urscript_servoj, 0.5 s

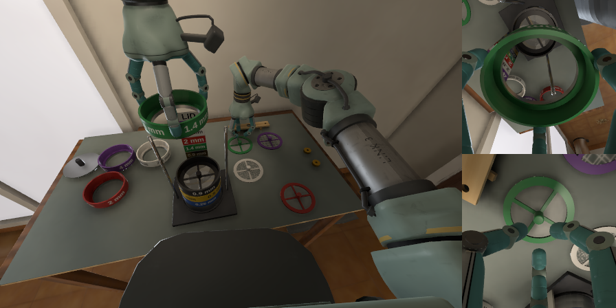R joints 97 4 -113 44 -98 96 -3, 647 -73 86, -1 0 -100, -98 -19 1, 30, tips 0 -23 146, 20 11 147, -20 12 146. L joints 127 25 -89 100 -97 125 -135, 400 88 363, 0 1 -100, -98 -19 0, 119, tips 0 68 148, 58 -33 147, -59 -33 148. Torso joints 323. Base. Head -3 47. Camera 107 -5 538, 68 -4 -73, -6 -100 0
servoj([1.6996, 0.0737, -1.9673, 0.7727, -1.7065, 1.6802, -0.0592]) # right
rq_move(202) # right
set_thumb([0.000, -0.023, 0.146]) # right
set_index([0.020, 0.011, 0.147]) # right
set_middle([-0.020, 0.012, 0.146]) # right
servoj([2.2221, 0.4431, -1.5568, 1.7418, -1.7010, 2.1787, -2.3519]) # left
rq_move(42) # left
set_thumb([0.000, 0.068, 0.148]) # left
set_index([0.058, -0.033, 0.147]) # left
set_middle([-0.059, -0.033, 0.148]) # left
set_torso([0.323])
set_base([0.000, 0.000, 0.0000])
set_head([-0.0561, 0.8164])

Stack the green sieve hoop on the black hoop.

servoj([1.6793, 0.0714, -1.9679, 0.7572, -1.7106, 1.6602, -0.0604]) # right
set_thumb([0.000, -0.024, 0.147]) # right
set_index([0.020, 0.012, 0.146]) # right
set_middle([-0.020, 0.012, 0.147]) # right
servoj([1.9738, 0.4452, -1.5665, 1.9559, -1.8082, 1.9504, -2.0685]) # left
rq_move(69) # left
set_thumb([0.000, 0.047, 0.150]) # left
set_index([0.027, -0.016, 0.146]) # left
set_middle([-0.029, -0.015, 0.148]) # left
set_base([0.000, 0.000, -0.0002])
